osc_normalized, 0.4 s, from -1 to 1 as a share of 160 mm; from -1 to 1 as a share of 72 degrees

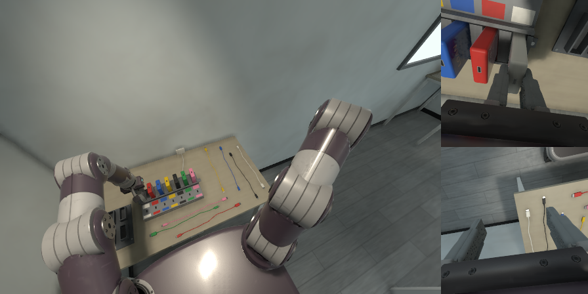R 239 -499 266, 0 0 -100, 0 100 0, 94. L 555 210 112, 23 0 -97, -1 100 0, 22. Base. Camera 15 -32 919, 61 -26 -75, -39 -92 0

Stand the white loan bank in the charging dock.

[-0.002, 0.000, 0.000, 0.000, 0.000, 0.000, -1.00, -0.005, 0.001, -0.062, 0.000, 0.000, 0.000, 1.00, 0.000, 0.000, 0.000]
